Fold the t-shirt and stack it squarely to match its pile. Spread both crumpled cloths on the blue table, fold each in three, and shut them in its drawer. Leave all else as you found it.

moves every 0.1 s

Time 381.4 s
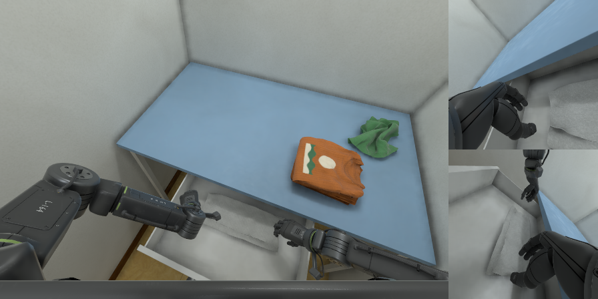C555 R551682285496600503423495563032t513517605i518562605m503562605r489562602l477564592e617593235 L473683315498600509524509403033t513484605i518438605m503438605r489438602l476437592e419596290 E500554

R497491497 L499492495500502500500
L500495496
R499497498 L500497498500501500500
hold
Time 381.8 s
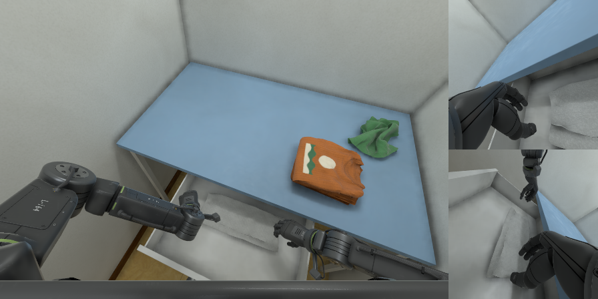C555 R550680284496600503423495564032t513517605i518562605m503562605r489562602l477564592e617592234 L473681314498600508522509403033t513484605i518438605m503438605r489438602l476437592e417595290 E500554

hold
L499500499
hold
L499500499
hold
Re502496509
Re504493516
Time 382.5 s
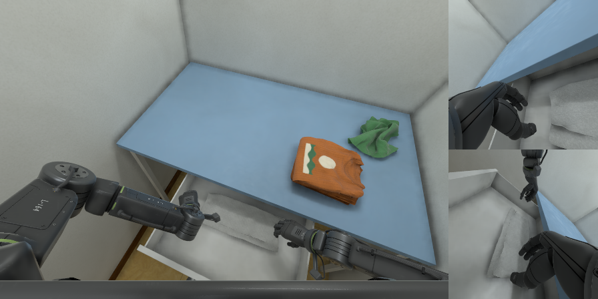C555 R550680284496600503423495564032t513517605i518562605m503562605r489562602l477564592e617592234 L473681314498600508522509403033t513484605i518438605m503438605r489438602l476437592e417595290 E500554

Re505491521
Re505490522
R498498498500501500500t500501500i500499500m500499500r500499500l500499500e504492517 L499498499
R497494497501503501500e503494506 L498494499501502500500
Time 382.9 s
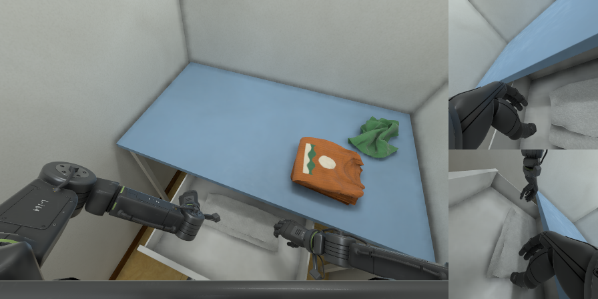C555 R550680284496600503424495564032t513517605i518562605m503562605r489562602l477564592e619589240 L473681314498600508522509403033t513484605i518438605m503438605r489438602l476437592e417595290 E500554

R494489495502505502500e502497493 L497488500502504500500
R492482493504508503500m500499500 L495481501503507500500
R488478490505511504500 L493475502503509500500
R484474488506515505500 L490470504504511501500e474484496
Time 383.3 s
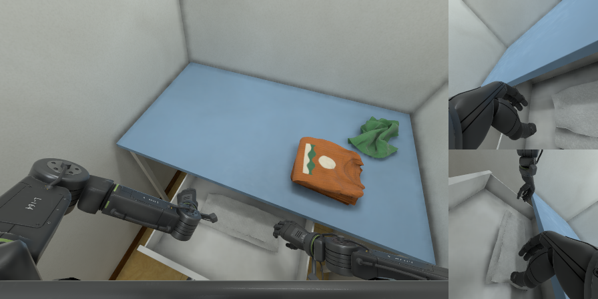C555 R548676282493600507429491570030t513518605i518561605m503561605r489561602l477563592e619589236 L472676314499599511516511402033t513484605i518438605m503438605r489438602l476437592e414592291 E500554

R481475486507517506500 L488468506505512501500e470483492
R479479486508519506500 L487468507505513501500e467484487
R478486485509519506500 L486469509505514500500e467481487
R477493485510520505500 L486471511505513500500
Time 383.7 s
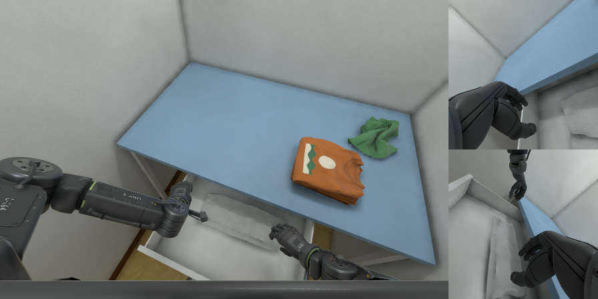C555 R541669279489598516445481581030t513518605i518561605m503561605r489561602l477563592e616592222 L468666317499599516502516401033t513484605i518438605m503438605r489438602l476437592e404586288 E500554

R476497484511520504500 L485472514504513499500
R475500484511520503500 L485474517504512499500
R475501484511520502500e449522445 L484475520503512499500
R473502484511520502500e448519454 L484477523503512499500
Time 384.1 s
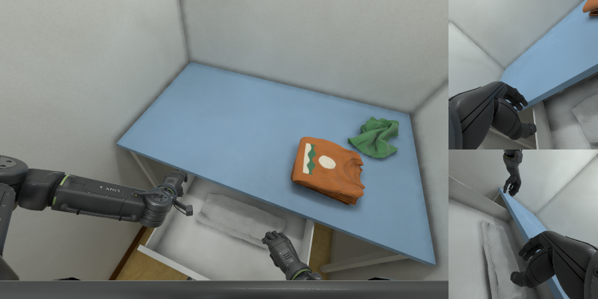C555 R534668274490595530465469588030t513518605i518561605m503561605r489561602l477563592e603600204 L464657322503598520488520403033t513484605i518438605m503438605r489438602l476437592e396578285 E500554

R472503484511520502500 L484478526503512499500
R470503484511520503500 L484479528503512500500
R470504484510518503500 L485481529503511500500e487477495
R472504486509516503500 L486484527503510500500e491480497
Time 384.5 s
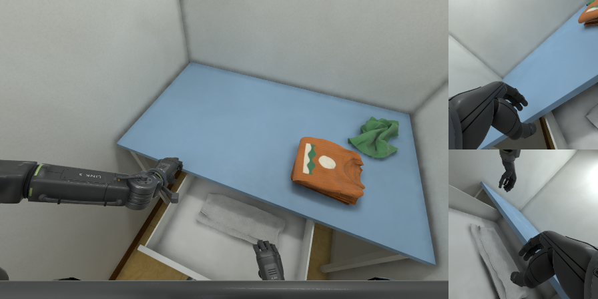C555 R525670270495591542486458589030t513518605i518561605m503561605r489561602l477563592e586605192 L459650331506597522476523406033t513484605i518438605m503438605r489438602l476437592e391570283 E500554

R476504488508513502500 L488488524503508499500
R482503491506510502500 L491492519502507499500
R488502494505507501500 L494495513
R494501496 L497497507
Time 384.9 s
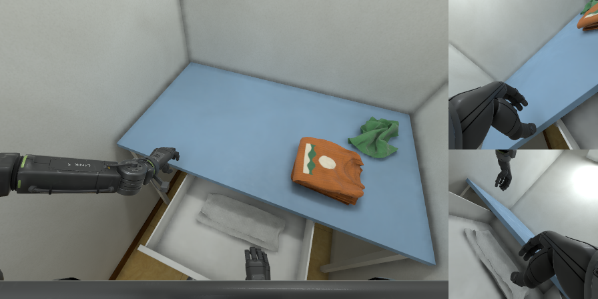C555 R519671267499587549497451587030t513518605i518561605m503561605r489561602l477563592e576608190 L456648338509597524469525409033t513484605i518438605m503438605r489438602l476437592e389566282 E500554

R497500498
R500500499
hold
hold
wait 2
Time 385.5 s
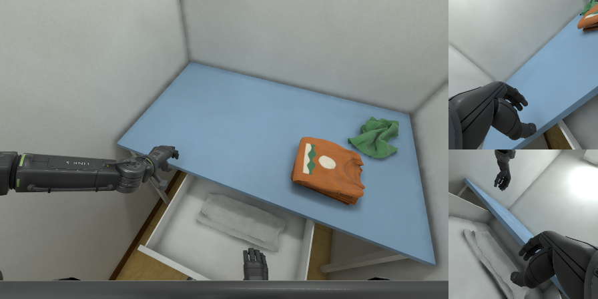C555 R518671267500586550499450586030t513518605i518561605m503561605r489561602l477563592e575609190 L455647339509597524468526409033t513484605i518438605m503438605r489438602l476437592e389566282 E500554

R501500500 L502499499
R501501500
hold
hold
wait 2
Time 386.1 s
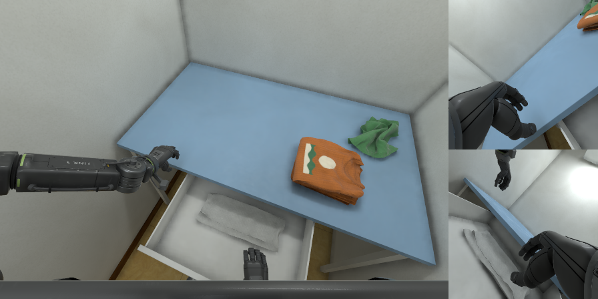C555 R518671267500586550499450586030t513518605i518561605m503561605r489561602l477563592e575609190 L455647339509597524468526409033t513484605i518438605m503438605r489438602l476437592e389566282 E500554

B497506493
B492517479
B485531462
B480543448
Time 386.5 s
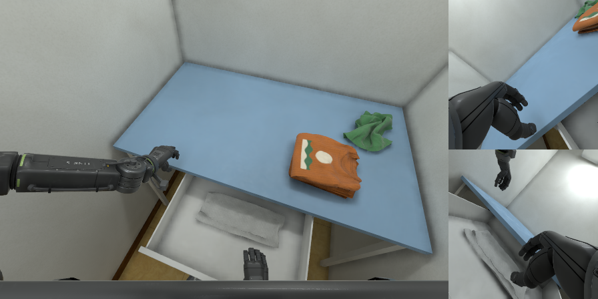C555 R517671266500587550500450587030t513518605i518561605m503561605r489561602l477563592e572609189 L454647338508597524467525409033t513484605i518438605m503438605r489438602l476437592e386566281 E500554

B476552437
B475557431
B474558430
B476554434
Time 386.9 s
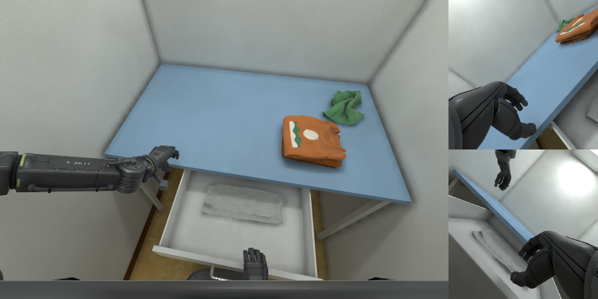C554 R518671267500586551499450586030t513518605i518561605m503561605r489561602l477563592e575609191 L455647339509597524468526409033t513484605i518438605m503438605r489438602l476437592e389566283 E500555

B479547442
B483538454
R503500501 B488526469
B494512485
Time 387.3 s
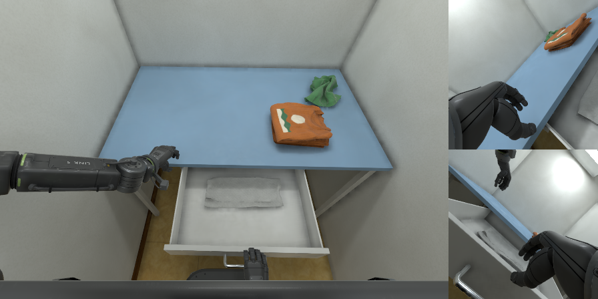C555 R519671267500586551499449586030t513518605i518561605m503561605r489561602l477563592e576609191 L456647339509597524468526409033t513484605i518438605m503438605r489438602l476437592e390566283 E500555

hold
L504500502
hold
hold
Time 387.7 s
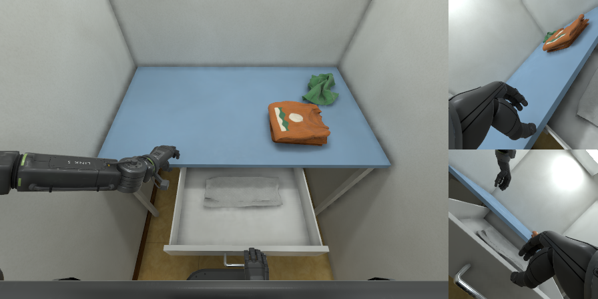C555 R518671267500586550500450586030t513518605i518561605m503561605r489561602l477563592e574609189 L455647339509597524467525409033t513484605i518438605m503438605r489438602l476437592e388566282 E500554

R498499498500500500500
hold
hold
hold
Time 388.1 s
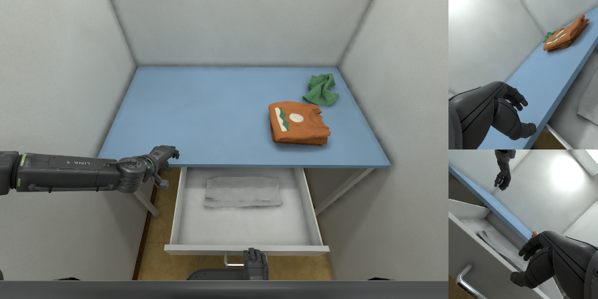C555 R518671267500586550499450586030t513518605i518561605m503561605r489561602l477563592e575609190 L456647339509597524468526409033t513484605i518438605m503438605r489438602l476437592e389566282 E500554

R501505499
R500510497
R499519496
R499526495
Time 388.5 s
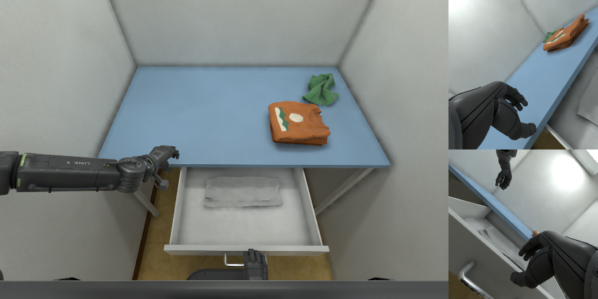C555 R518673267500586550500450586030t513518605i518561605m503561605r489561602l477563592e574610191 L455647339509597524468526409033t513484605i518438605m503438605r489438602l476437592e389566282 E500554

R499532496
R499533497
R499534498
R499533499
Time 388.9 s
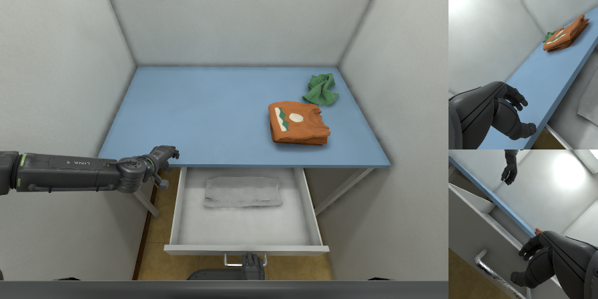C555 R517684265500586550500450586030t513518605i518561605m503561605r489561602l477563592e572613195 L455647339509597524468526409033t513484605i518438605m503438605r489438602l476437592e389566282 E500554

R499533501
R499531503
R499526503
R499520503
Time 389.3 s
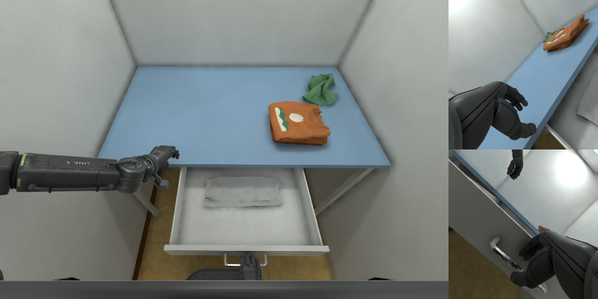C555 R517694266500586551500449586030t513518605i518561605m503561605r489561602l477563592e568618201 L455647339509597524468526409033t513484605i518438605m503438605r489438602l476437592e389566282 E500554

hold
hold
R501501500
hold
hold
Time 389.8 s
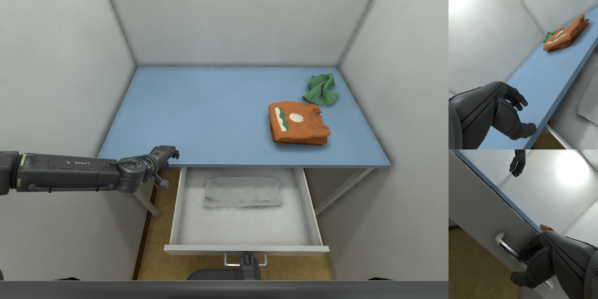C555 R517697267500586550500450586030t513518605i518561605m503561605r489561602l477563592e566619203 L455647339509597524468526409033t513484605i518438605m503438605r489438602l476437592e389566282 E500554

Rt500505500i500494500m500495500r500495500l500495500
hold
R500500499t500505500i500494500m500494500r500495500l500495500
Rt500505500i500494500m500494500r500495500l500495500
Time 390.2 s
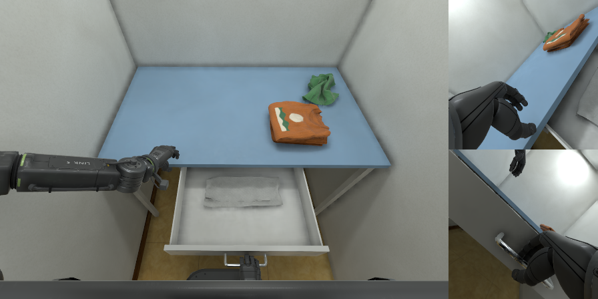C555 R517697267500587550500450587021t513522605i518555606m503556605r489556602l477559592e567619202 L455647339509597524468526409033t513484605i518438605m503438605r489438602l476437592e389566282 E500554

Rt500504500i500494500m500494500r500495500l500495500
Rt500505500i500494500m500494500r500495500l500495500
Rt500505500i500494500m500494500r500495500l500495500
Rt500505500i500494500m500494500r500495500l500495500
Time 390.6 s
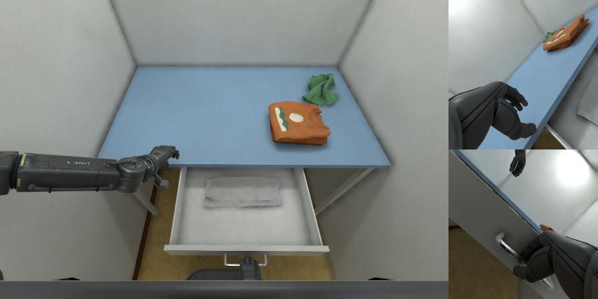C555 R517697267500587550500450587007t513528605i518548606m503548606r489550602l477552592e566619203 L455647339509597524468526409033t513484605i518438605m503438605r489438602l476437592e389566282 E500554

Rt500505500i500494500m500494500r500495500l500495500
Rt500505500m500495500r500494500l500495500
Rt500506500i500498499r500494500l500495500
Rt500503499i499495498m500499499r501498499l500499500
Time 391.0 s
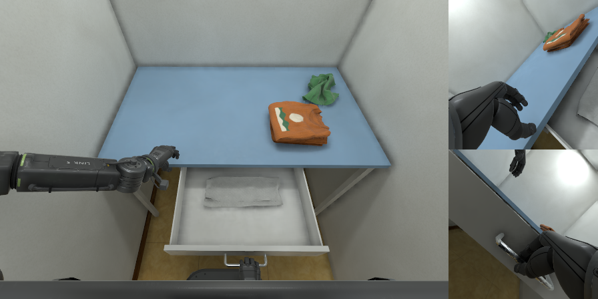C555 R517697267500586550499450586000t513532605i518546607m503543606r489545603l477547592e566619202 L455647339509597524468526409033t513484605i518438605m503438605r489438602l476437592e389566282 E500554

Rt501514494i499488495m500496497r501496499l500499500
Rt503526487i498482493m501493496r501495498l501498499
Rt505533481i498478490m501492496r501495498
Rr501495498
Rt504531482i497481490
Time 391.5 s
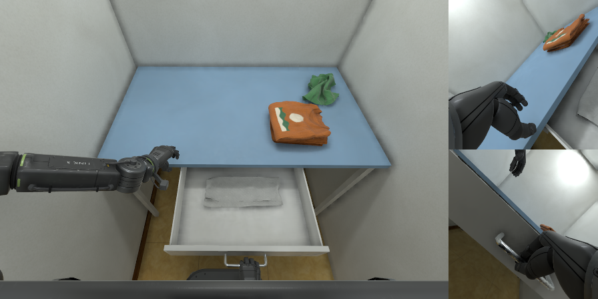C555 R517697267500587550499450587000t513534604i518543606m504540604r490543603l477547592e566619202 L455647339509597524468526409033t513484605i518438605m503438605r489438602l476437592e389566282 E500554

Rm500495497
Ri498480490m500494496
R500499499
R500499502
R500498505
R501498508
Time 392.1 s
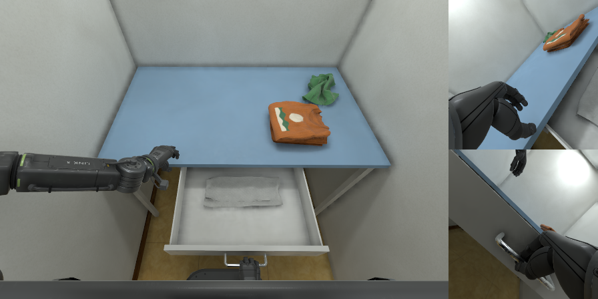C555 R517698268500587550499450587000t513534604i518542605m505539604r490543602l477547592e566619203 L455647339509597524468526409033t513484605i518438605m503438605r489438602l476437592e389566282 E500554

R501499512
R501499516
R501499521
R501498526i498485492r500498499
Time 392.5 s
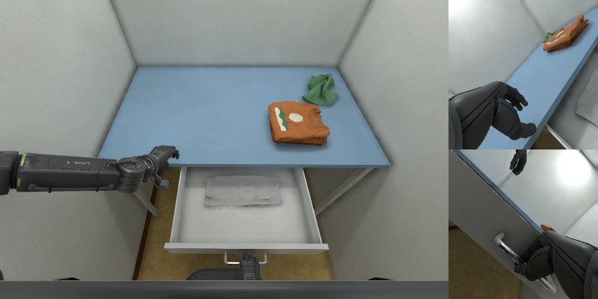C554 R517698271500587550499450587000t512532604i517538604m505537602r490539601l478545591e566620205 L455647340509597524468526409033t513484605i518438605m503438605r489438602l476437592e389566283 E500554

R501498529
R501498531
R501498532
R501498534
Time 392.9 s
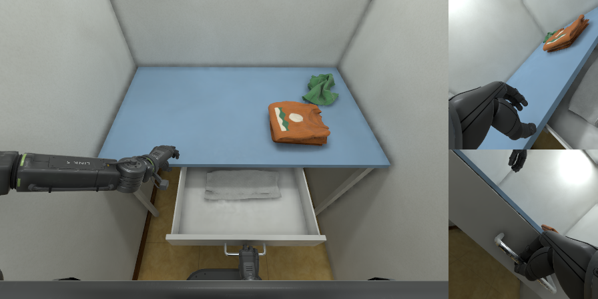C555 R517698279500587550499450587000t512531604i518538604m505537602r490538600l478545591e566621208 L455647340509597524468526409033t513484605i518438605m503438605r489438602l476437592e389566283 E500554

R501498535
R501498536
R501498536
R501498535
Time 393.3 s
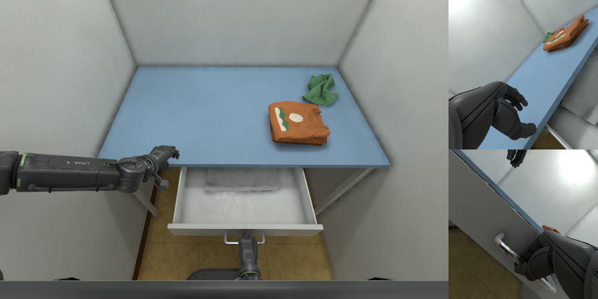C555 R517698288500587550499450587000t512532604i518538604m505537602r490538600l478545591e564623212 L455647340509597524468526409033t513484605i518438605m503438605r489438602l476437592e389566283 E500554

R501498535
R501498535
R501498536
R501498535
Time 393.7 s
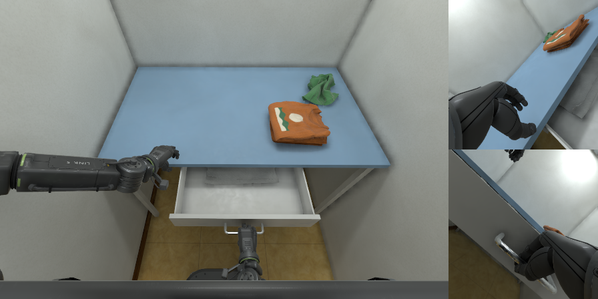C555 R517698297500587550499450587000t512532604i518538604m505537602r490538600l478545591e563625217 L455647340509597524468526409033t513484605i518438605m503438605r489438602l476437592e389566283 E500554

R501497536
R501498535
R501497535
R501497535
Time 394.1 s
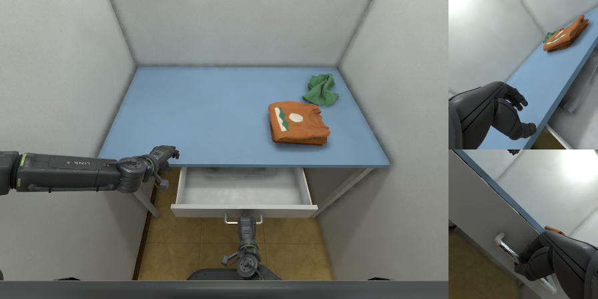C555 R517698305500587550499450587000t512532604i518538604m505537602r490538600l478545591e561626223 L455647339509597524468526409033t513484605i518438605m503438605r489438602l476437592e389566283 E500554

R501498535
R501497535
R501498535
R501498535
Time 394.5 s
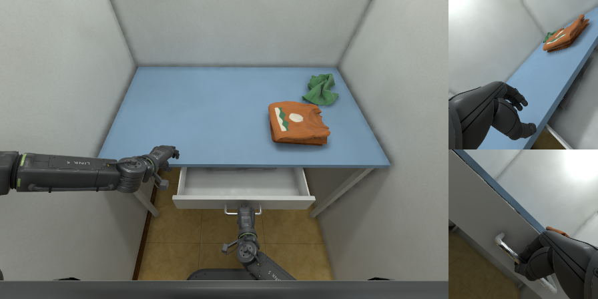C555 R517698314500587550499450587000t512532604i518538604m505537602r490538600l478545591e560627228 L455647339509597524468526409033t513484605i518438605m503438605r489438602l476437592e389566283 E500554

R501497535
R501497535
R501497535
R501497535
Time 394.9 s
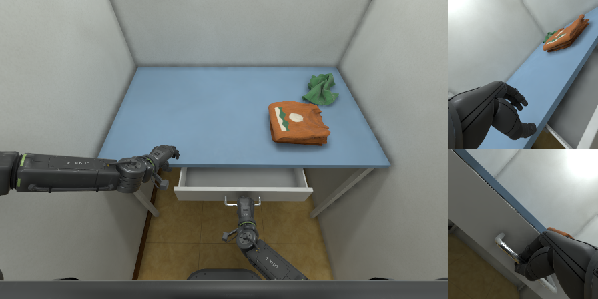C555 R517698323500587550499450587000t512532604i518538604m505537602r490538600l478545591e558627235 L455647339509597524468526409033t513484605i518438605m503438605r489438602l476437592e389566283 E500554

R501497534
R501497533
R501497531
R501497528
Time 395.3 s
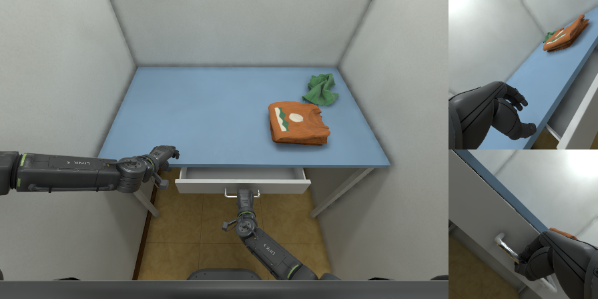C555 R517698332500587550499450587000t512532604i518538604m505537602r490538600l478545591e555627242 L455647339509597524468526409033t513484605i518438605m503438605r489438602l476437592e389566283 E500554

R501497526
R501497523
R501497521
R501497519
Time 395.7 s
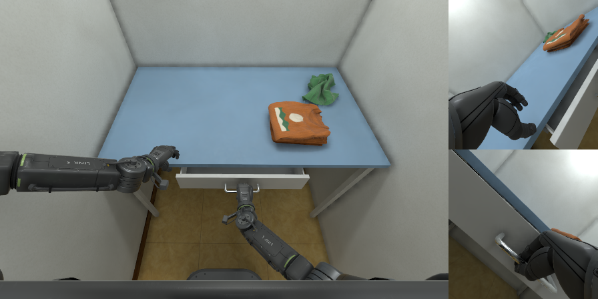C555 R517698337500587550499450587000t512532604i518538604m505537602r490538600l478545591e554627247 L455647339509597524468526409033t513484605i518438605m503438605r489438602l476437592e389566283 E500554

R501497517
R501497515
hold
hold
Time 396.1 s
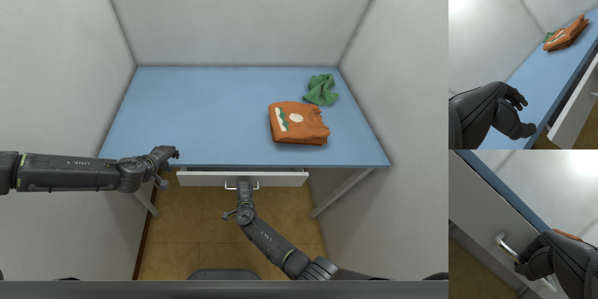C555 R517698339500587550499450587000t512532604i518538604m505537602r490538600l478545591e553626250 L455647339509597524468526409033t513484605i518438605m503438605r489438602l476437592e389566282 E500554

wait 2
R501497507
R501497509
R501497510
R501497511
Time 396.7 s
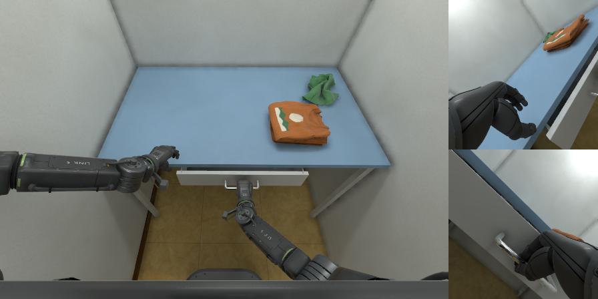C555 R517698340500587550499450587000t512532604i518538604m505537602r490538600l478545591e553626251 L455647339509597524468526409033t513484605i518438605m503438605r489438602l476437592e389566283 E500554

R501497511
R501497512
R501497512
R501497512
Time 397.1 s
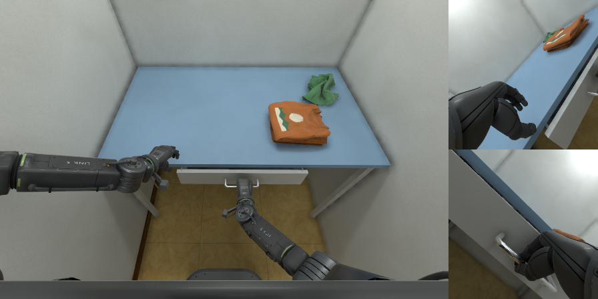C555 R517698342500587550499450587000t512532604i518538604m505537602r490538600l478545591e552626252 L455647339509597524468526409033t513484605i518438605m503438605r489438602l476437592e389566283 E500554

R501497512
R501497511
R501497511
R501497511
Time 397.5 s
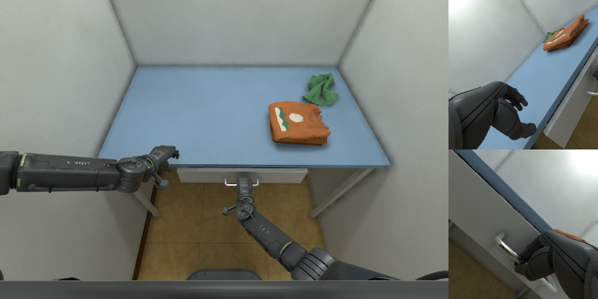C555 R517698344500587550499450587000t512532604i518538604m505537602r490538600l478545591e551625254 L455647339509597524468526409033t513484605i518438605m503438605r489438602l476437592e389566282 E500554

R501497512
R501497512
R501497512
R501497511
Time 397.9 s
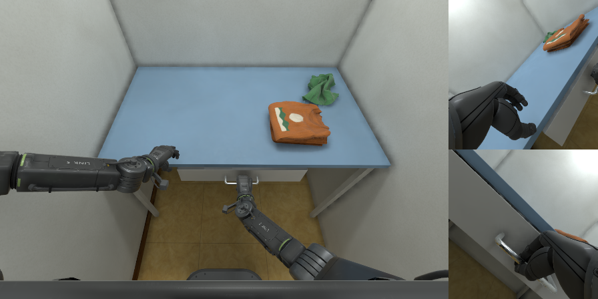C555 R517698346500587550499450587000t512532604i518538604m505537602r490538600l478545591e551625256 L455647339509597524468526409033t513484605i518438605m503438605r489438602l476437592e389566282 E500554

R501497511
R501497511
R501497512
R501497512
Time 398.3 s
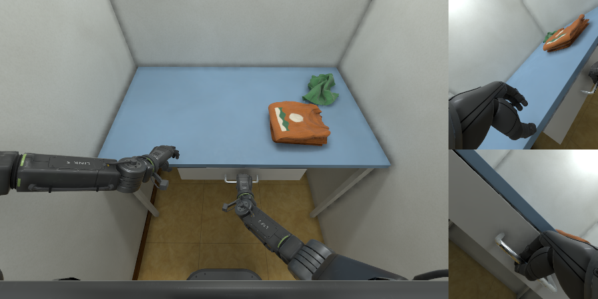C555 R517698347500587550499450587000t512532604i518538604m505537602r490538600l478545591e550624258 L455647339509597524468526409033t513484605i518438605m503438605r489438602l476437592e389566282 E500554

R501497511
R501497511
R501497510
hold
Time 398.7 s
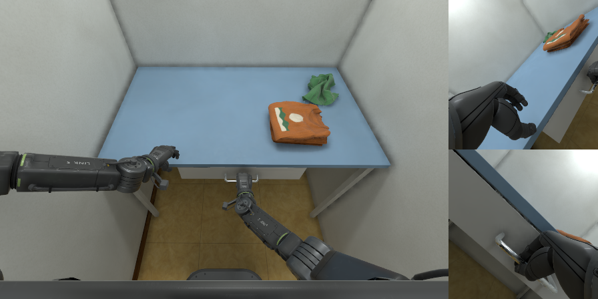C555 R517698349500587550499450587000t512532604i518537604m505537602r490538600l478545591e549624260 L455647339509597524468526409033t513484605i518438605m503438605r489438602l476437592e389566283 E500554

hold
R501500500500500500500i498487493
hold
hold
